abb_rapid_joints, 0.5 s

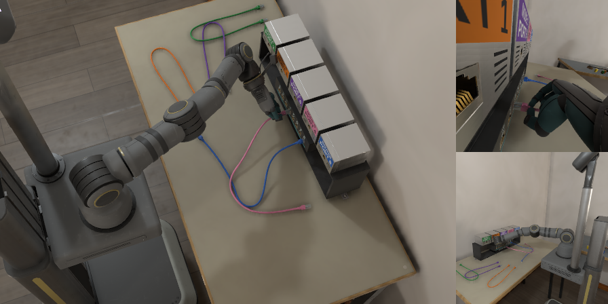R joints -13 85 53 42 76 -101 -12, 612 131 857, 53 -27 -81, -29 -95 12, 0, tips 13 33 90, 15 48 94, 6 37 52. Torso joints 549. Base. Camera 133 -627 2351, 17 42 -89, 94 -35 2
MoveAbsJ [-12.6,84.5,52.5,42.0,76.3,-100.9,-11.7], vmax, fine, tool0;
g_MoveTo 0.0;
Set_thumb [12.8,32.8,89.6];
Set_index [15.1,47.5,93.7];
Set_middle [5.5,37.5,52.3];
Set_torso [548.7];
Set_base [0.0,0.0,0.0];

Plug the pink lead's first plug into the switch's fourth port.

MoveAbsJ [-11.4,83.8,51.5,45.2,74.1,-98.1,-7.1], vmax, fine, tool0;
g_MoveTo 0.1;
Set_thumb [20.2,58.4,66.6];
Set_index [23.2,18.3,64.9];
Set_middle [5.5,37.5,52.2];
Set_base [0.0,-0.1,0.0];
